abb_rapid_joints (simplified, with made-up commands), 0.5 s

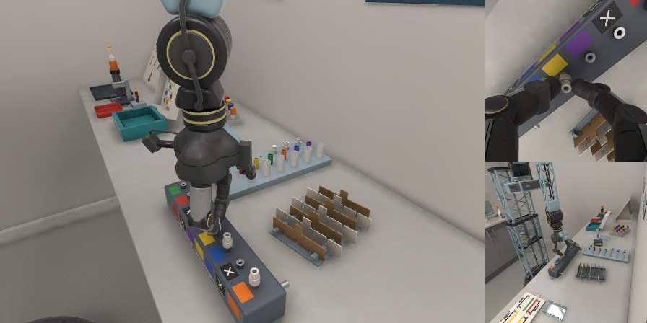R joints 27 69 2 113 3 -3 -77, 532 -201 95, 3 3 -100, 67 74 4, 10, tips 0 -18 176, 30 125 157, 0 16 178, -30 124 157. Torso joints 858. Base. Camera 405 -584 434, 37 78 -50, 90 -44 -2
MoveAbsJ [26.6,69.4,2.5,112.6,3.2,-2.7,-76.9], v10, fine, tool0;
g_MoveTo 10.4;
Set_thumb [0.0,-17.8,175.6];
Set_index [30.3,124.6,157.2];
Set_middle [0.0,15.8,178.0];
Set_ring [-30.3,124.2,157.1];
Set_torso [857.8];
Set_base [0.0,0.0,0.0];

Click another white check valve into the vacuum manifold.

MoveAbsJ [26.6,71.1,2.5,111.4,3.0,-3.1,-76.8], v20, fine, tool0;
g_MoveTo 0.0;
Set_thumb [0.0,-1.2,168.0];
Set_index [30.3,114.5,165.6];
Set_middle [0.0,-10.0,165.1];
Set_ring [-30.3,114.8,165.2];
Set_base [0.1,0.0,0.0];
